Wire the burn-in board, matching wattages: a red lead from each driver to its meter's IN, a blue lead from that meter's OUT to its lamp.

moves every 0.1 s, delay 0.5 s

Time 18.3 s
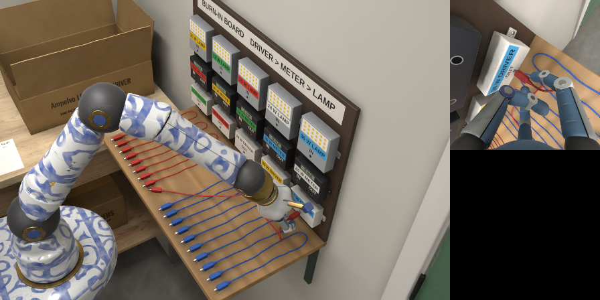C544 R545746451546584529430554455029t500528602i516510646m483510646e446652438

R500499499
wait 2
R500500500
hold
Ri490494497m509495498
Ri487492493m513493494
Ri487492492m513493493
Ri487492491m513493491
Ri487494491m514494491
Ri486495491m514495491
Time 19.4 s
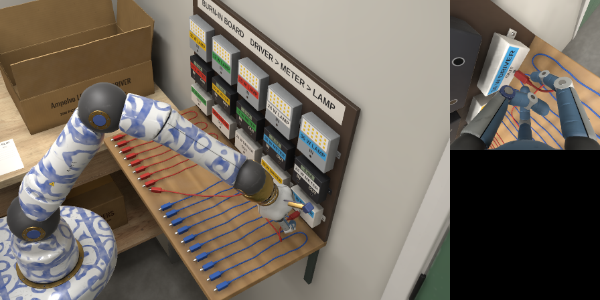C544 R545746451546584529430555455029t500529602i516510646m483510646e446652438

Rm515497491
hold
Rt500499498
hold
hold
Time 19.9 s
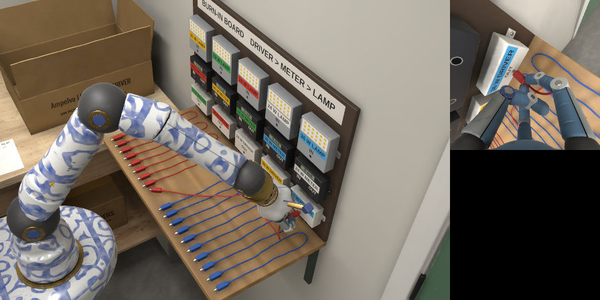C544 R545746451546584529429554455017t500528602i510503643m490504643e446652438

hold
R503501502
R504501503
R506501505
R508501506
R510501507t500501502
R510502508t500501501i489494493m511494493
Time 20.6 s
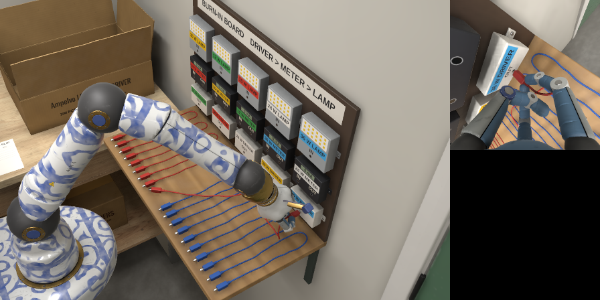C544 R545746451546584529429554455016t500527600i509503642m491504642e446652438

R507502507t500500498i488493493
R504502506
hold
hold
R505501507
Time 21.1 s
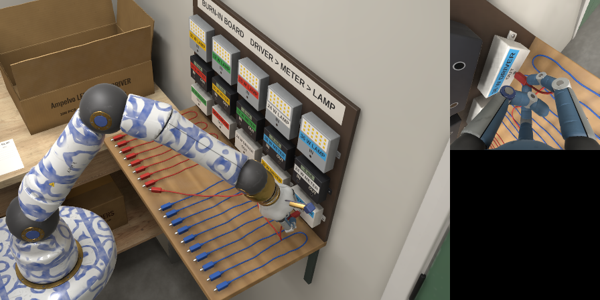C544 R546746451546584529429554455018t500527600i510506643m492508642e447653438

R505501508
R506500509
hold
R505501507
R503502506
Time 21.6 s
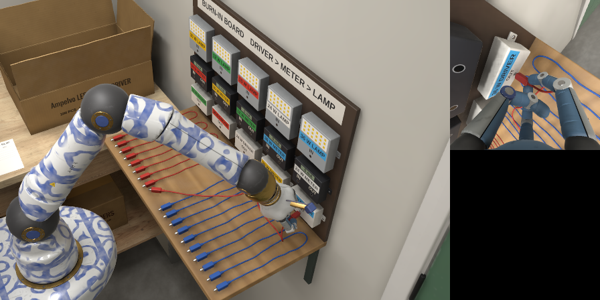C544 R547746451546584529429554455021t500528599i512508643m493511642e448653438

hold
hold
hold
R505501507
R505500508
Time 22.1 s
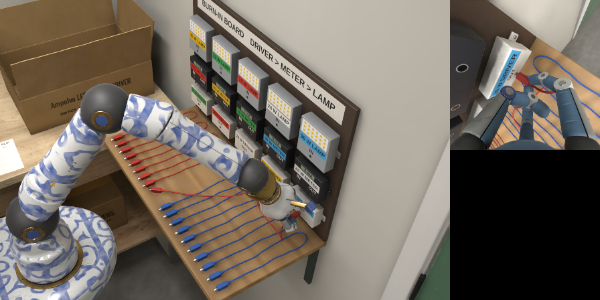C544 R547745452546584529429554455022t500528599i512509643m493511642e448653439

R506500508
R506500508
R505501507
R504502506
R504502505
R504502505
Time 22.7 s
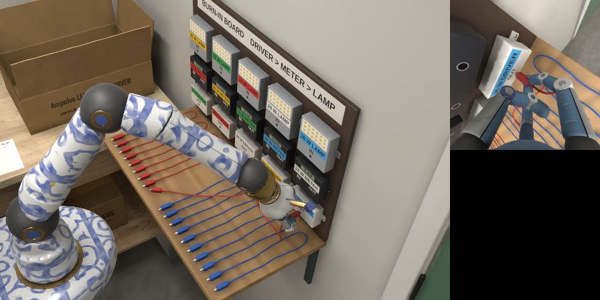C544 R547745452546584529429554455021t500528599i512510643m493511642e447653439

hold
hold
Ri506504499m494504499
Rt500500501
Ri507503499m494503499
Rt500500502i508502499m493502499
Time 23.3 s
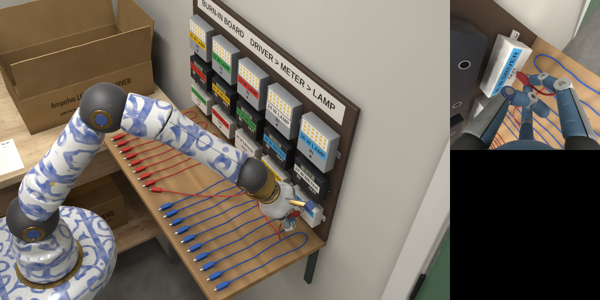C544 R546745452546584529429554455021t500528599i511510643m492510642e447653439

Ri503500501m494501501
Rt500501502i498497502m498498503
Ri494495502m503495502
Ri495496502m504495502
Ri498498502m502497502
Ri501500502m500499502
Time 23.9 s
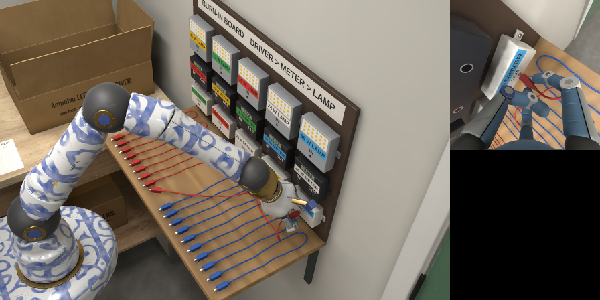C544 R548746454546584529430554454031t500528600i519513642m485514640e448653439

Ri501500502m498500503
hold
hold
R497501497
R495502494
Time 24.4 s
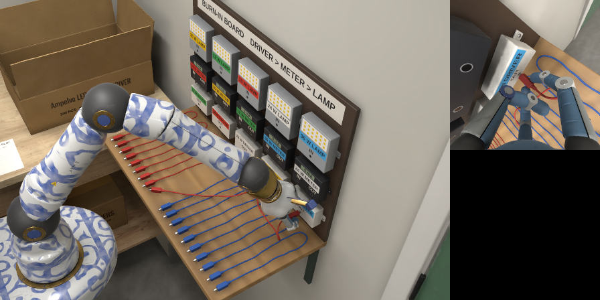C544 R547746453546584529430555455028t500529602i516510644m485510643e448653439

R495500494
R496499496
hold
R499499499
hold
hold
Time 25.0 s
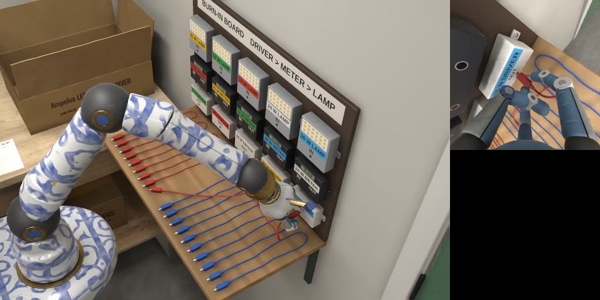C544 R546746452546584529430555454030t500529602i517510647m483510647e447653438

Ri493496500m507496500
Ri486492493m514492493
Ri486492492m514492492
Ri487492492m513492492
Ri486493491m514493491
Ri486495491m514495491
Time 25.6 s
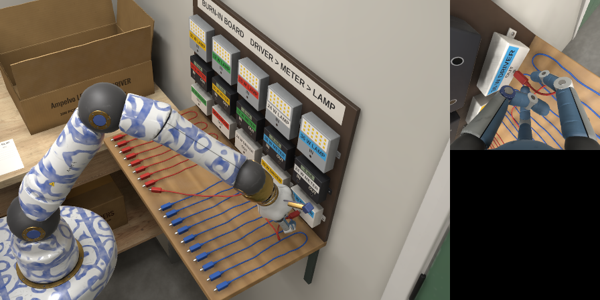C544 R545746451546584529430555454029t500529602i517510647m483510647e446652438

hold
Ri487496492m513496492
Rt500499498m513496493
hold
hold
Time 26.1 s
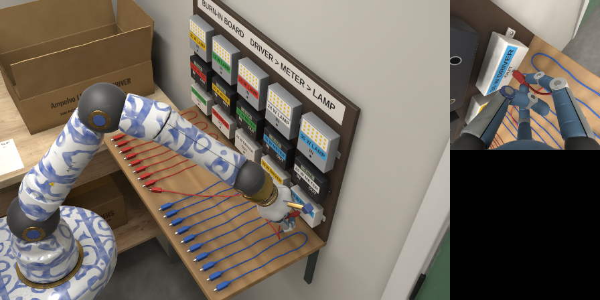C544 R545746451546584529429554454018t500529602i510503644m490504644e446652438

hold
R503500502
R505500502
R506500504
R508501506
R510501507t500501502
R510501507500499500500t500500501i486493492m512492493
R507501507t500500499i489493494m511492494
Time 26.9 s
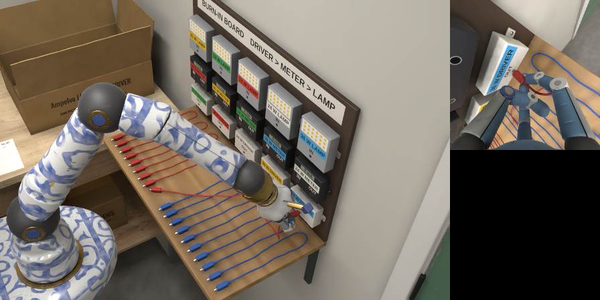C544 R545746451546584529429554454016t500528600i510503643m490504643e446652438

R504501506t500499498
hold
Ri488492493
hold
hold
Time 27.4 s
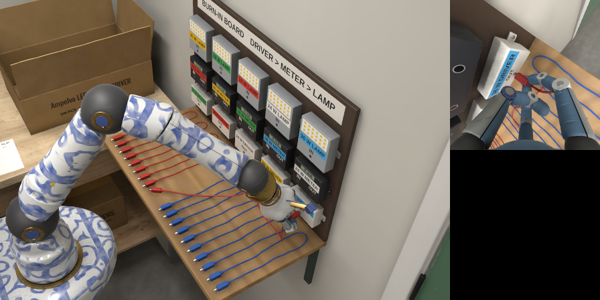C544 R547746451546584529429554455021t500528601i511508644m491509644e448653438

R504500507
R505500508
R506500508
hold
R504500507
R503501506
hold
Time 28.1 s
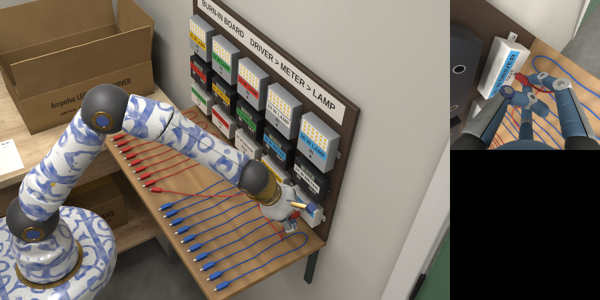C544 R547746451545584529429554454021t500527600i512509644m491510644e448653438

R503501505
hold
hold
R504500507
R505499508
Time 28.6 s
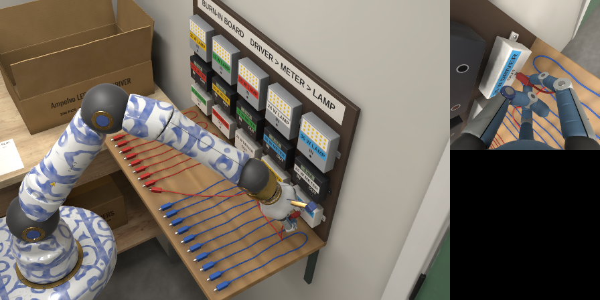C544 R547745452545584529429554454022t500527600i512510644m491510644e448653439

R505499508
hold
hold
R503501505
hold
hold
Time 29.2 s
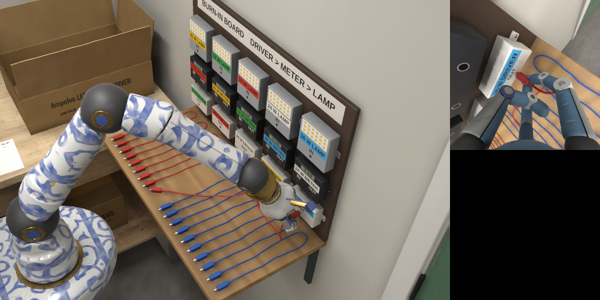C544 R547745452545584529429554454022t500527600i512510644m492510644e448653439

hold
Ri506503500m494504499
Rt500501501i507504499
Rt500501502m494504499
Rt500501502i504501499m493504499
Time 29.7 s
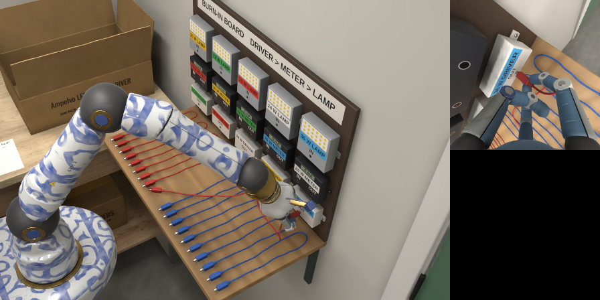C544 R546745452545584529429554454022t500527600i513510644m491509644e447653439

Rt500500502i500498502m496500502
Rt500500501i497496502m499497503
Rm502496502
Ri498498501m501497502
hold
Ri500499501m500499501
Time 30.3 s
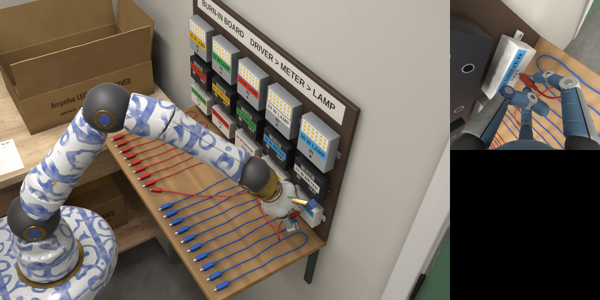C544 R547745453545584529430554454032t500528602i519514643m485513643e448653439

hold
hold
R497502497
R495505494
R495503494
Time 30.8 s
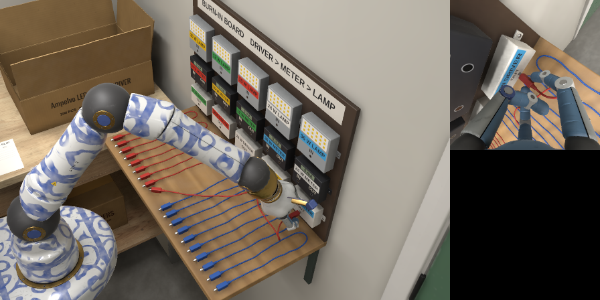C544 R547745453545584530430554454029t500528603i517510646m483510646e448653439

R496501496
R497499498
hold
hold
hold
Ri489494496m512493495
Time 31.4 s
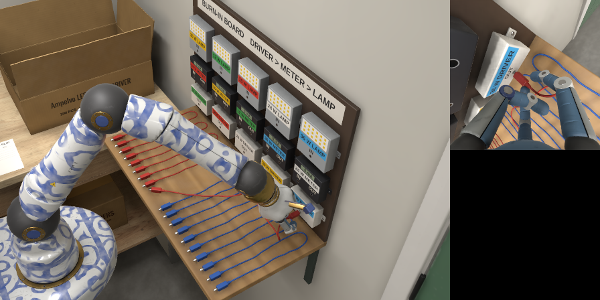C544 R546747451545584530430554454029t500528603i517510647m483510647e447653438

Ri486492493m513492493
Ri487492493m513492493
Ri487493491m513493491
Ri486494491m514494491
Rm513495492
Ri489495494m509495495
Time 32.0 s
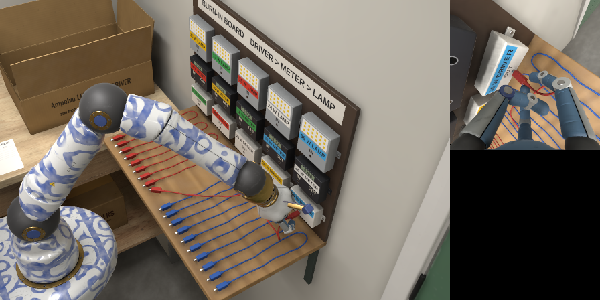C544 R545746451545584530430554454021t500528602i512507645m489507644e447652438

Rt500499497m508494495
hold
hold
hold
R504500503
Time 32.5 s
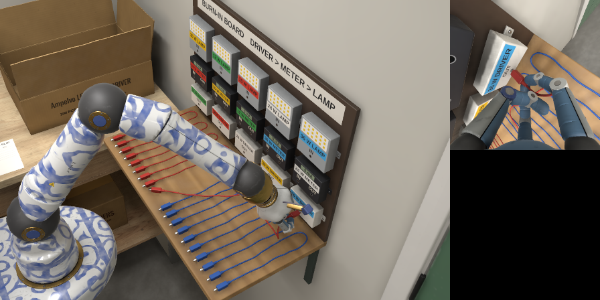C544 R545747451545584529430554454014t500528603i508503642m494504641e447652437

R506500504501501500500
R508500505
R510500507
R511500508t500501503
R512501509t500501502
R509502508t500500499i491493495
R506502507
Ri490491494m505490496
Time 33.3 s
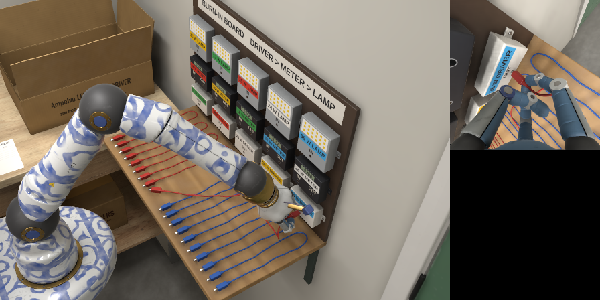C544 R545746451545584530429554455015t500527600i508505643m494507641e447653438

Rm504492497
hold
hold
R506500508
R506499509
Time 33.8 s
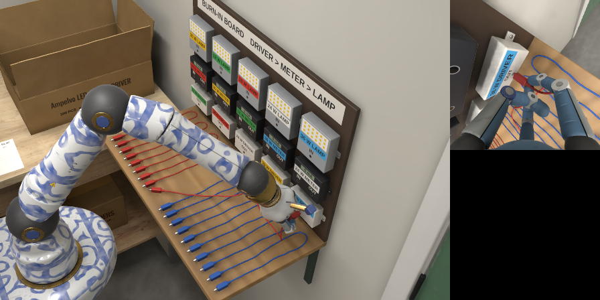C544 R546746451545584529429554455019t500528600i509509644m495511642e448653438

R506499510
hold
R506501508
R504501506
hold
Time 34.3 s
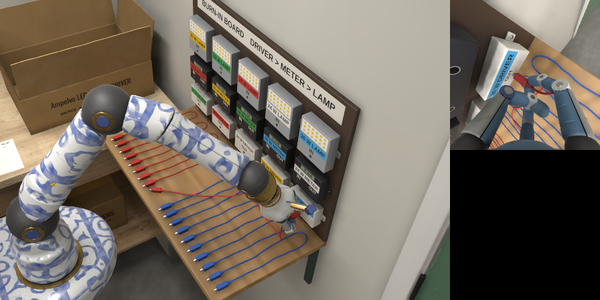C544 R547746451545584529429554455021t500528600i509510644m494513642e448654438

hold
hold
R505500508
R506499509
hold
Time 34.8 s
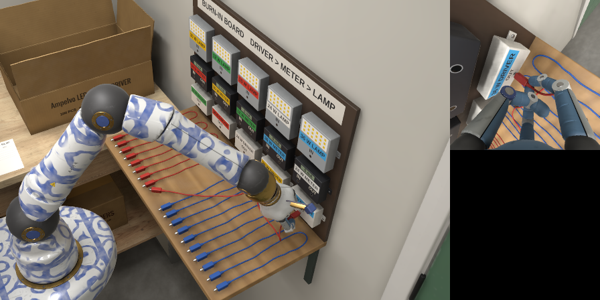C544 R546746451545584529429554455021t500528600i509511644m494513642e448653439

R507499508
R505500507
R504501506
hold
hold
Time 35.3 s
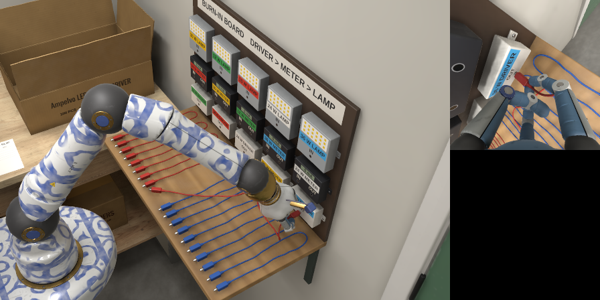C544 R546746452545584529429554455021t500528599i508511644m494513642e448653439

Ri504501499m494503499
Ri506504499
Rt500500501i507503499m493503499
R502500503i509500499m493502499
Rt500501502i509499500m493502499
Ri503498502m496499502
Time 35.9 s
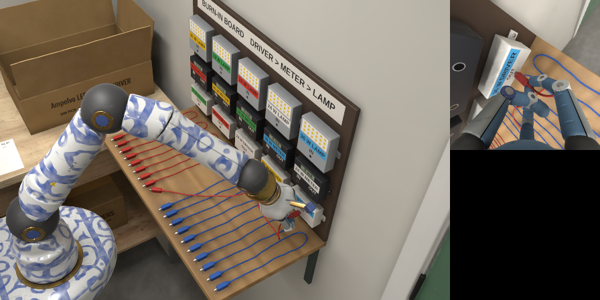C544 R546746452545584529429554455021t500528600i508511644m493513642e448653439

Ri497496502m501495502
Rt500500501i495495502m504493502
Ri497497502m504493502
Rm501496502
Ri500499501m499498503
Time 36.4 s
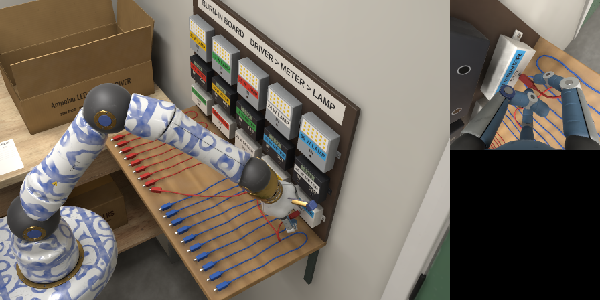C544 R548746453545584530429554455034t500528601i519515642m484517640e448654439

hold
R499500500m499500502
R497500497
R495500494
R495499494
